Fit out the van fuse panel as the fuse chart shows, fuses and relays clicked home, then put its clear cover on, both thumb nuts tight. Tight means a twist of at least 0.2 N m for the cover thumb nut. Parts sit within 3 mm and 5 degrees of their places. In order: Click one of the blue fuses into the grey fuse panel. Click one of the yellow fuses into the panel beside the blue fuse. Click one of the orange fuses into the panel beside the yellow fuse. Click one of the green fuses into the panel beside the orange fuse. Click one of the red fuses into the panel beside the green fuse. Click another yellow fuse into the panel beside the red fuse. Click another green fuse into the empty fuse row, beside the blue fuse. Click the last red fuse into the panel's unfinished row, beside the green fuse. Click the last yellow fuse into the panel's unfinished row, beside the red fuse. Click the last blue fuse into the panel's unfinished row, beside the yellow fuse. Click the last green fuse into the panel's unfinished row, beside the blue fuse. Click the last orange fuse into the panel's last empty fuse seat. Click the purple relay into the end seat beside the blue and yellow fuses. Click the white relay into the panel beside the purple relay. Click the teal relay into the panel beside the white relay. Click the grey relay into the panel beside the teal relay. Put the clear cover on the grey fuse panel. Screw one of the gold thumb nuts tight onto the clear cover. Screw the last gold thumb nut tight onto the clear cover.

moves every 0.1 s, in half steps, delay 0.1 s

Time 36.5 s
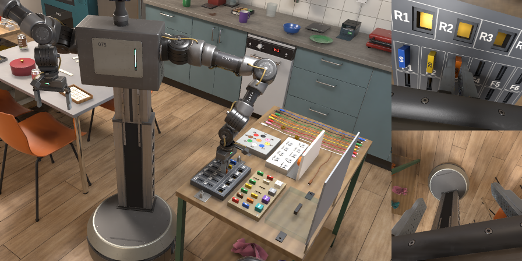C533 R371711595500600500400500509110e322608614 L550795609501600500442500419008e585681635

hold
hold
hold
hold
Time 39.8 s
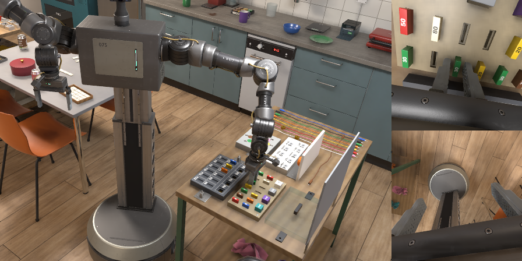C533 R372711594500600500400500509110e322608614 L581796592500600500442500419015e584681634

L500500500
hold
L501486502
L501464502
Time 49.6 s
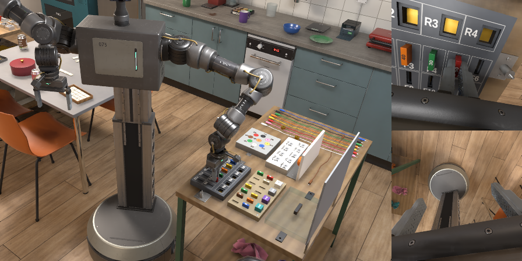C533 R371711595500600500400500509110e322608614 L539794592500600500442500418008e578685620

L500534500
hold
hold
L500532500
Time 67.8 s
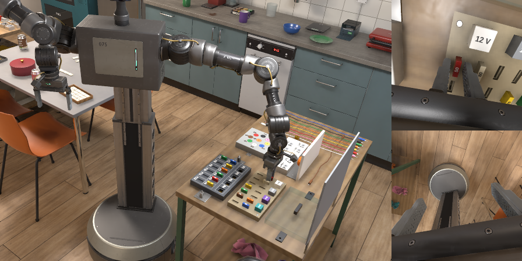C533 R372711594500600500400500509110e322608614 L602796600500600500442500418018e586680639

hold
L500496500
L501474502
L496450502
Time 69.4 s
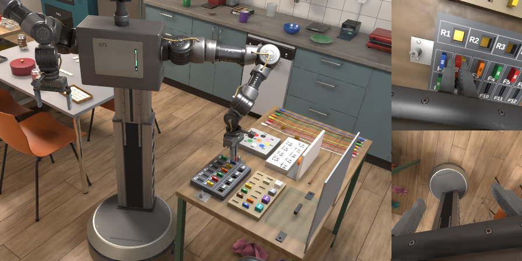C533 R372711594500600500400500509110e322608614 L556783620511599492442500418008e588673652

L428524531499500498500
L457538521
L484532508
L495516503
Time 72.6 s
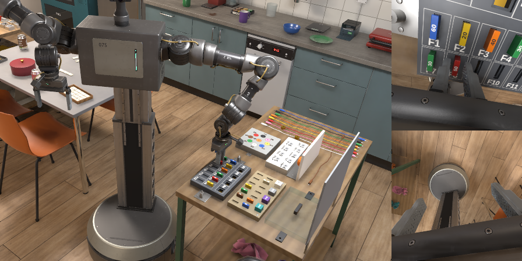C533 R372711594500600500400500509110e322608614 L546792624500600500442500419022e587680643

L551468433
L564486412
L568496406
L569500403
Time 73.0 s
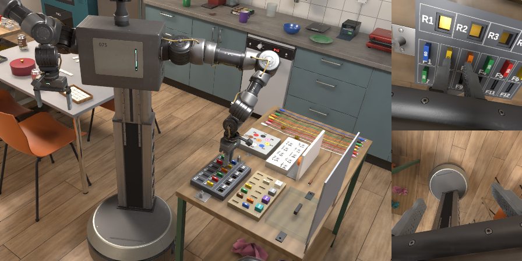C533 R372711594500600500400500509110e322608614 L557787609500600500442500419022e587676645

L570500402
L570500405
L566504411
L550516428e485514449
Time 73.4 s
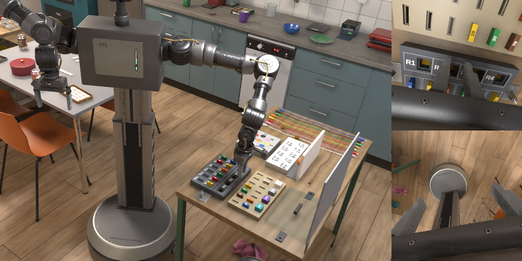C533 R372711594500600500400500509110e322608614 L571787591499600500442500419022e585679636

L535528450
L518524475
hold
hold
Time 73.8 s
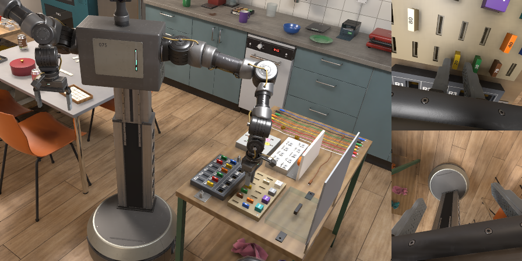C533 R372711594500600500400500509110e322608614 L576791584499600500442500419022e583681630

hold
hold
hold
L502514499
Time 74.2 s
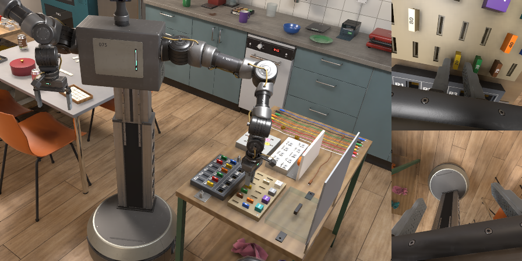C533 R372711594500600500400500509110e322608614 L576791584500600500442500419022e583681630

L502526499
L500530500
L498524501
hold
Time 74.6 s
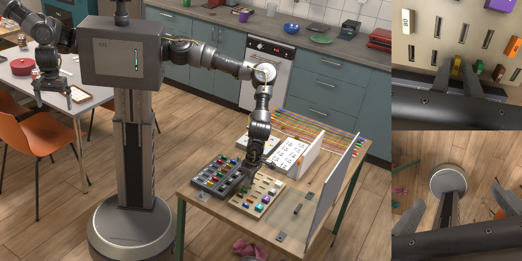C533 R372711594500600500400500509110e322608614 L576796584500600500442500419022e582683628

L500504500
hold
L500500500500500500478
hold
hold
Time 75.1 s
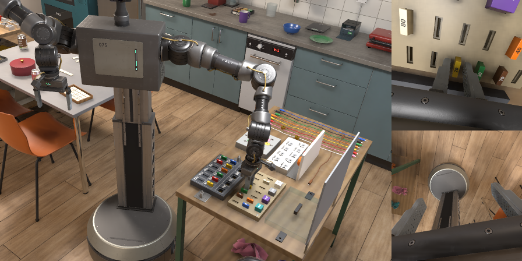C533 R372711594500600500400500509110e322608614 L576796584500600500442500419019e582684628

hold
hold
hold
L498484501
L498454501
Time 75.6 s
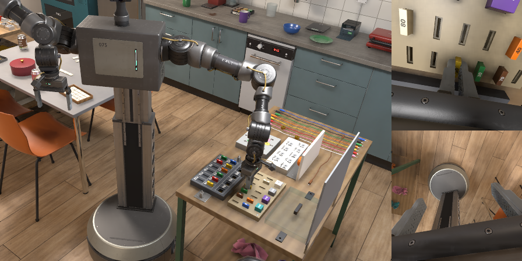C533 R372711594500600500400500509110e322608614 L576796584500600500442500419008e582684628

L486434512499500498500
L460434537498500496500
L435452561496500493500
L417474575494500492500
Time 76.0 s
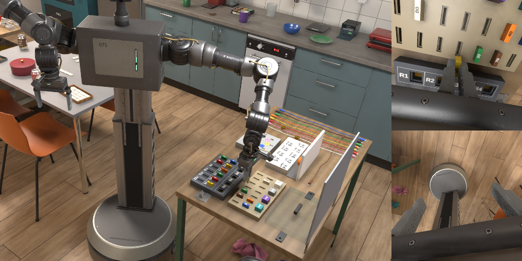C533 R372711594500600500400500509110e322608614 L569784590503600499442500419008e585678637

L411494581494500492500
L410502583494500492500
L408502582493500490500
L408502582494500492500
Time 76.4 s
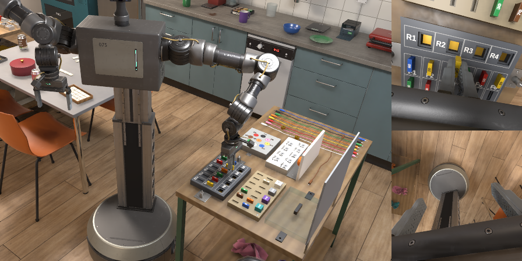C533 R372711594500600500400500509110e322608614 L552783606509599494442500419008e586678640

L422514570495500494500
L446534551
L469538527e486528469
L488524511e489512479
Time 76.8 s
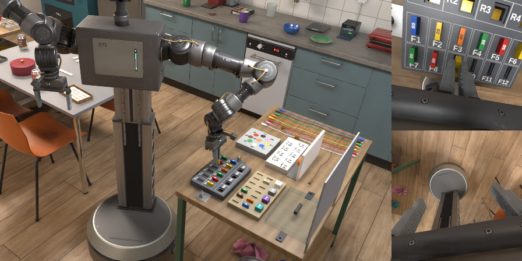C533 R372711594500600500400500509110e322608614 L540788616512599491442500419008e584684634

L496508502e495502491
hold
hold
L500510500
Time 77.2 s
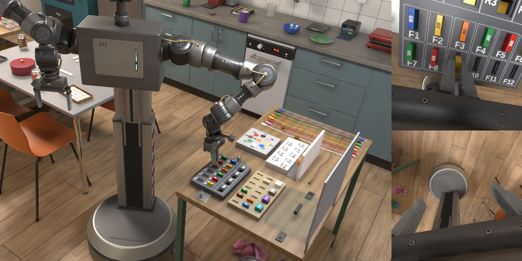C533 R372711594500600500400500509110e322608614 L540789617512599491442500419008e583685633

L502520499503500501500
L500518500504500503500
L498510501505500506500
L501508502510500515500
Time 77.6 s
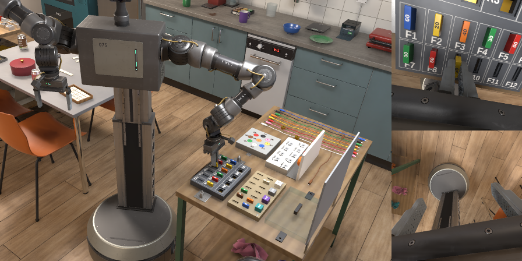C533 R372711594500600500400500509110e322608614 L540792616510599493442500419008e583685632

L502510499516500521500
L504518498512500519500
L502524499
L502526499
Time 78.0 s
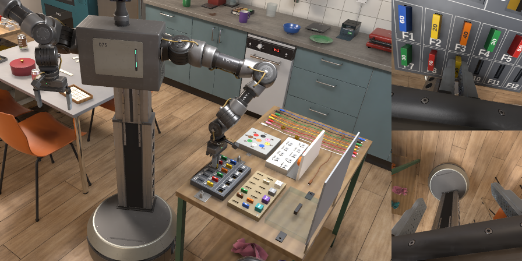C533 R372711594500600500400500509110e322608614 L540794616500600500442500419008e584684635

L500532500
hold
L500532500
hold
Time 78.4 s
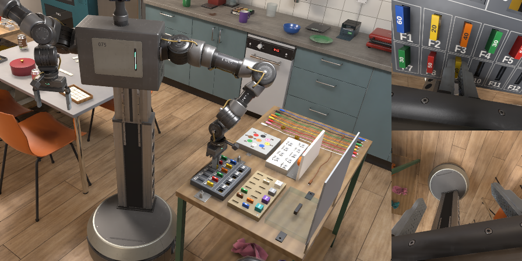C533 R371711594500600500400500509110e322608614 L540795616500600500442500419008e584684635

hold
L500514500
L500506500501500502514
L500504500
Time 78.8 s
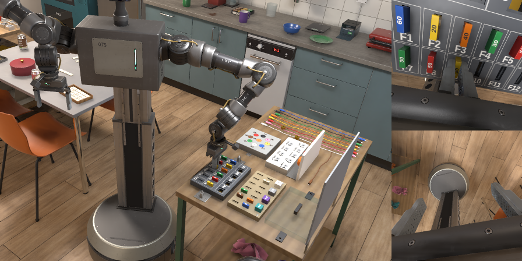C533 R372711594500600500400500509110e322608614 L540795616500600500442500419008e584684635

hold
L500502500
L498494501
L500472500
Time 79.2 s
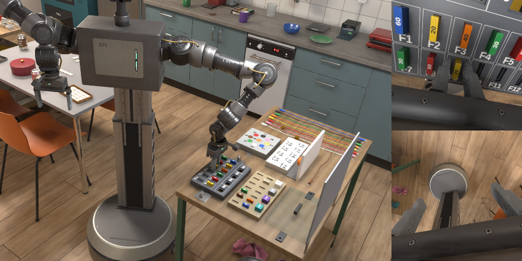C533 R372711594500600500400500509110e322608614 L540795616499600500442500419022e584684635

L504452491
L520452460
L533468429
L543486405
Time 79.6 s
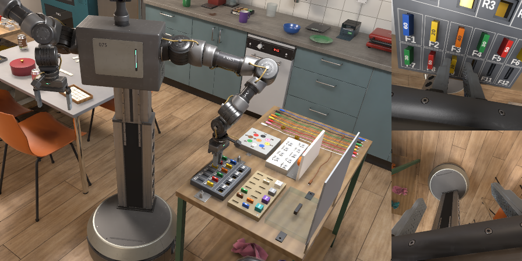C533 R372711594500600500400500509110e322608614 L543787610499600500442499418022e585680637

L545496397
L547500396501500497500
L547500396
L545500397e479506448
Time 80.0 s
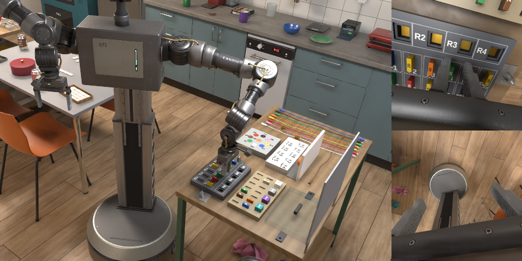C533 R372711594500600500400500509110e322608614 L551787592500600501442500419022e584681632

L546500399e476502442
L546500399
L547500396
L545500397
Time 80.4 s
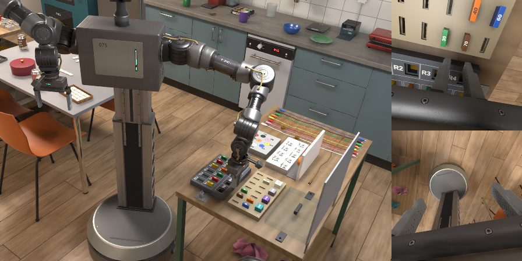C533 R372711594500600500400500509110e322608614 L561787573500600501442500419022e579682621

L545504404
L535516425
L523528449
L512524476
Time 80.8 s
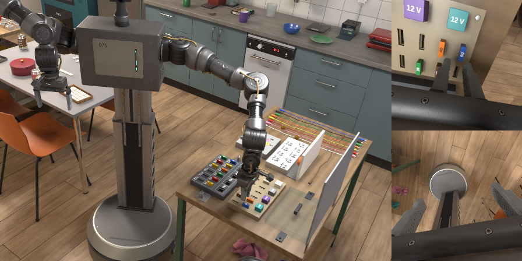C533 R372711594500600500400500509110e322608615 L568789556500600501442500419022e572685608

L505512493
hold
hold
hold
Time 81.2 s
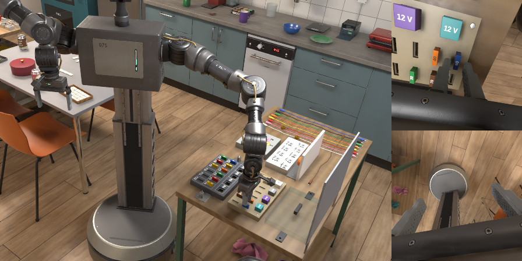C533 R372711594500600500400500509110e322608614 L569791554500600500442500419022e569687605

L500512500
L500524500498500501500
L500528500
L500524500
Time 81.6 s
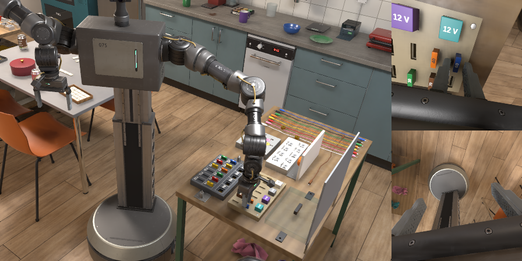C533 R372711594500600500400500509110e322608614 L569794554500600500442500419022e568689605

hold
hold
hold
L500500500500500500478
hold
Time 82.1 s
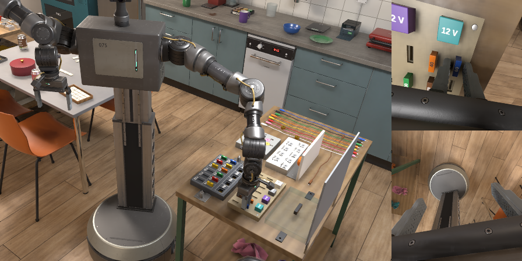C533 R372711594500600500400500509110e322608614 L569796554500600500442500419022e568690604

hold
hold
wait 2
L501484502
L501458502
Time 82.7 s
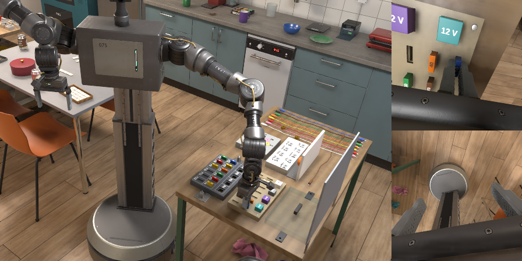C533 R372711594500600500400500509110e322608614 L569796554500600500442500419008e568690604

L491438514
L476432535
L459448564499500498500
L447472584497500495500
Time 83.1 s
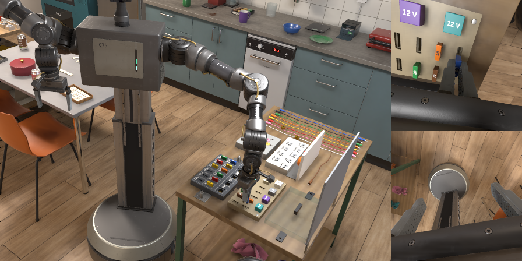C533 R372711594500600500400500509110e322608614 L567785558500600499442499419008e574683612

L441492594496500493500
L438500596495500494500
L438500596495500494500
L438500596495500494500
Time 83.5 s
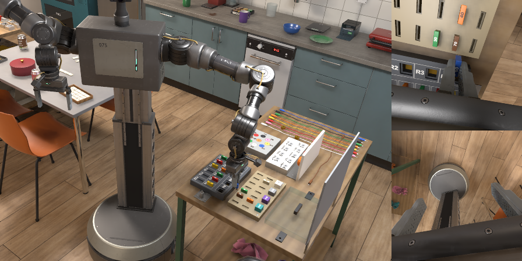C533 R372711594500600500400500509110e322608614 L555783576505600496442500418008e580682623

L439500598496500493500e510494519
L439500598496500493500e505500509
L438502596497500495500
L439506595498500496500
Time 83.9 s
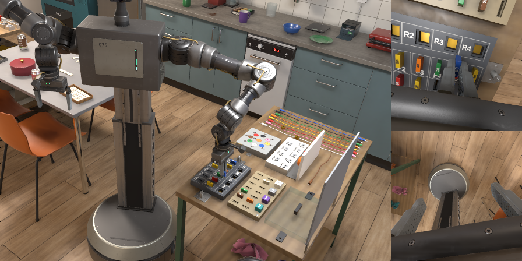C533 R372711594500600500400500509110e322608614 L543783594510599492442500418008e581682626

L448516582499500498500
L464532557
L481536528
L492524511500500500500
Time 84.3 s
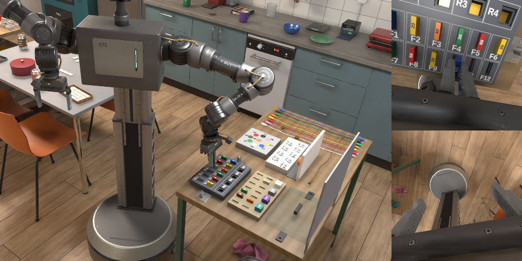C533 R372711594500600500400500509110e322608614 L534787608512599492442500418008e579688623

hold
L500500500
hold
L500502500
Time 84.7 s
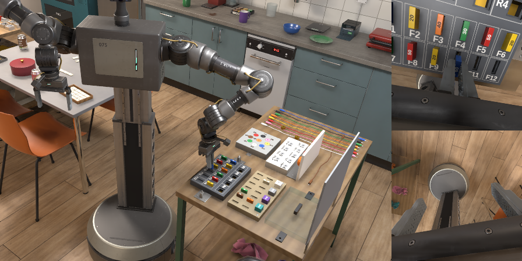C533 R372711594500600500400500509110e322608614 L534789609511599492442500418008e579688623

L499512498
L499522498500502500500
L499518498503502501500
L498510501505502506500
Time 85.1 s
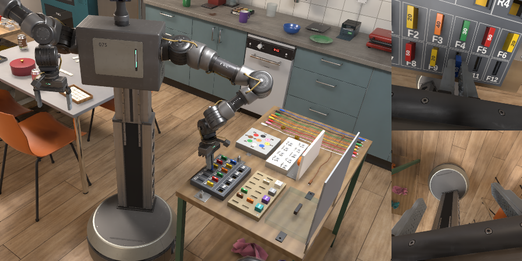C533 R372711594500600500400500509110e322608614 L534792608511599492442500419008e579690623

L500506500512500514500
L504510498516500521500
L504518498511500517500
L504526498
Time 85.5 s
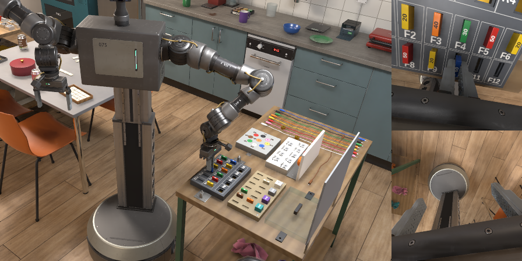C533 R372711594500600500400500509110e322608614 L534793608504600498442501419008e580688625

L502528499
L502532499
L502534499
hold
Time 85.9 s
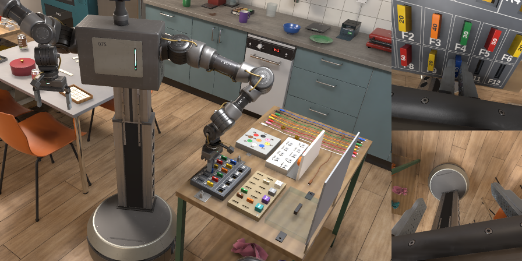C533 R371711595500600500400500509110e322608614 L534795608500600499442500419008e581688627

hold
hold
L502514499
L502506499500500500514
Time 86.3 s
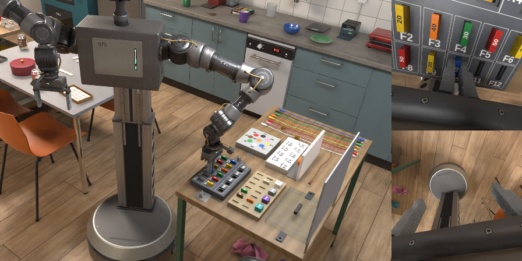C533 R371711595500600500400500509110e322608614 L534795608500600500442500419008e581688626

L502504499
L500502500
hold
L496492502
